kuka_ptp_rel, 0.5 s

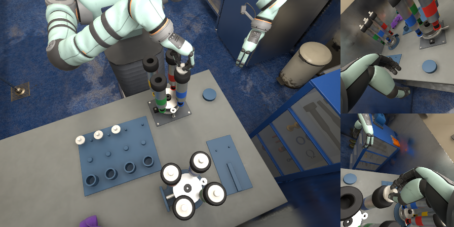R joints 110 27 -46 81 107 -104 63, 535 93 1122, 2 2 -100, 71 71 3, 6, tips 13 30 104, 20 49 105, 4 49 105. L joints 70 103 -49 104 139 -69 -7, 502 358 1002, 0 0 -100, -71 71 0, 43, tips 13 -11 104, 20 -67 105, 5 -67 105. Torso joints 169. Base. Camera 878 -62 1578, -40 13 -91, 35 94 -2

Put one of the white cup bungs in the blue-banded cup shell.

R: PTP_REL {A1 -1.67, A2 0.29, A3 -0.41, A4 1.69, A5 -1.37, A6 0.99, A7 0.12}
R: GRIP(0.0)
L: PTP_REL {A1 0.03, A2 -0.03, A3 0.00, A4 0.01, A5 -0.03, A6 -0.02, A7 0.06}
L: GRIP(43.6)
